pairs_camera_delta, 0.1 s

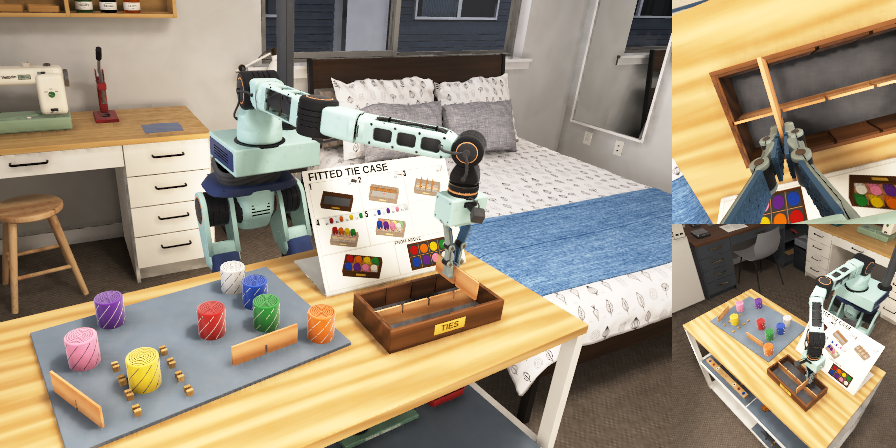R 261 100 1231, -4 91 41, -89 15 -43, 3. Base. Camera 1474, 4 -91 -42

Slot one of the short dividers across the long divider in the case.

position x=+0 y=+1 z=+0 rotation rx=+0.0 ry=+0.0 rz=-0.1 grip=-3 | base forward=+0 left=+0 turn_left=+0.0
